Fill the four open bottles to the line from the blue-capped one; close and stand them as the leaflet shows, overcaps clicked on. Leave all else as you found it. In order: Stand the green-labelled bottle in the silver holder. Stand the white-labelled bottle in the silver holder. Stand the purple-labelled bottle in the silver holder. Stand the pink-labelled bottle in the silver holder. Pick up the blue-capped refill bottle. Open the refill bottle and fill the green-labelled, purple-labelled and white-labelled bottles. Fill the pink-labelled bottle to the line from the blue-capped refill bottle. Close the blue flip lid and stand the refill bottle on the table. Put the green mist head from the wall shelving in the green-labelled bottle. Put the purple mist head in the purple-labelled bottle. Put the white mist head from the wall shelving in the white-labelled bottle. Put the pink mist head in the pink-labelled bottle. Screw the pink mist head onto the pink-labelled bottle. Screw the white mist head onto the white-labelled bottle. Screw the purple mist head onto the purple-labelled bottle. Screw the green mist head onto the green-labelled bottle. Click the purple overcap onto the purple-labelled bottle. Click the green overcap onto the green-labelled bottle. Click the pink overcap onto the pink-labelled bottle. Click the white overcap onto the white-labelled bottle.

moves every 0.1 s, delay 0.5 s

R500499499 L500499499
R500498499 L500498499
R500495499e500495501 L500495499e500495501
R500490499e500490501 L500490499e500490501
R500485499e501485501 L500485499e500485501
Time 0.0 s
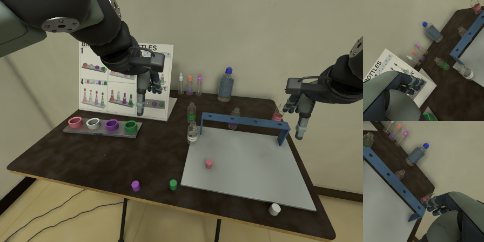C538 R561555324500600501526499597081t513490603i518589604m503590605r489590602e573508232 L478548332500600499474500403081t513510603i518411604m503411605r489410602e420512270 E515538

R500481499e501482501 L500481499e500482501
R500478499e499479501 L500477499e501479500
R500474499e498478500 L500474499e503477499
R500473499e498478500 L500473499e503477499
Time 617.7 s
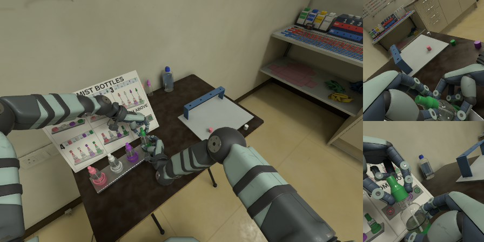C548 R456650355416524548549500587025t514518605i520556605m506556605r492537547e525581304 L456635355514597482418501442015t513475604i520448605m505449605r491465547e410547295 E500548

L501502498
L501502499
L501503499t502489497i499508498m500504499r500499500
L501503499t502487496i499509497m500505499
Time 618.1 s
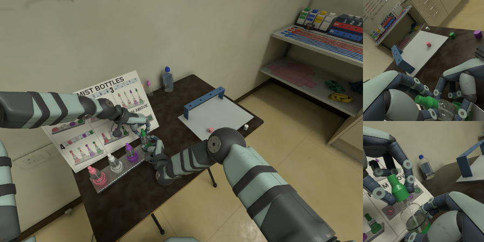C548 R456650355416524548549500587025t514518605i520556605m506556605r492537547e524581304 L457635354505600495418501442015t513475604i520448605m505449605r491465547e411542293 E500548

L500503499t502485495m500505498
Lt502483495i498510497m500506498
hold
hold
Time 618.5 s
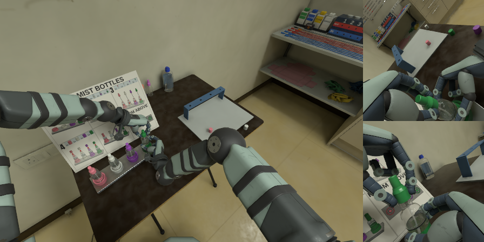C548 R456650355416525548549500587025t514518605i520556605m506556605r492537547e525582304 L457635354503600497418501442015t513475604i520448605m505449605r491465547e411542293 E500548

Li498510496
hold
hold
hold
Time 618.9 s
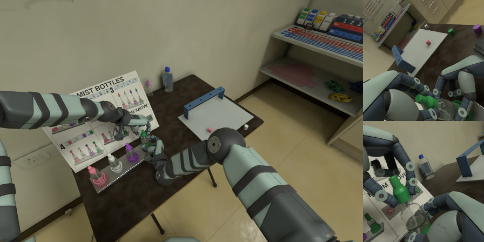C548 R456650355416525548549500587025t514518605i520556605m506556605r492537547e524582304 L457636354503600497418501442014t513476604i521449605m505450604r491464547e411543293 E500548

hold
hold
hold
hold
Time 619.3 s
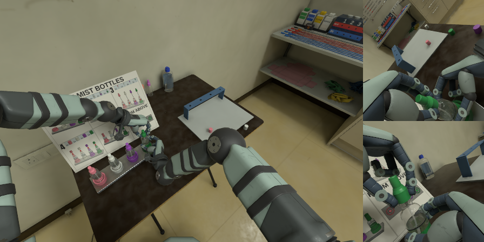C548 R456650355416524548549500587025t514518605i520556605m506556605r492537547e524582304 L457636354503600497418501442014t513476604i520449605m505450605r491464547e411543293 E500548

hold
hold
hold
hold
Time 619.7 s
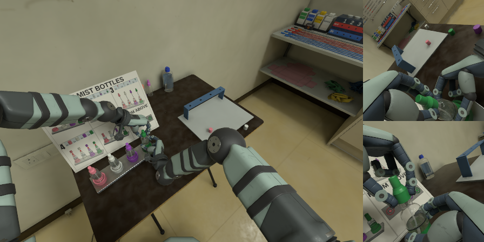C548 R456650355416524548549500587025t514518605i520556605m506556605r492537547e524582304 L457636354503600497418501442014t513476604i520449605m505450605r491464547e411543293 E500548

hold
hold
hold
hold
